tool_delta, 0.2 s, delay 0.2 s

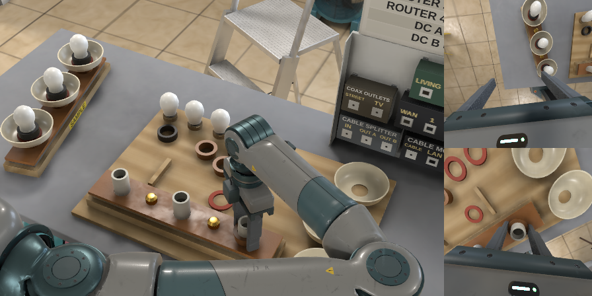R 43 987 769, 0 100 -1, 38 -1 -92, 53. L -590 712 1193, 0 100 0, 90 0 -43, 128. Base. Camera 1917, 0 70 72, 100 1 0

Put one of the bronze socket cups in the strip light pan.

R500499506500500500487 B500500500
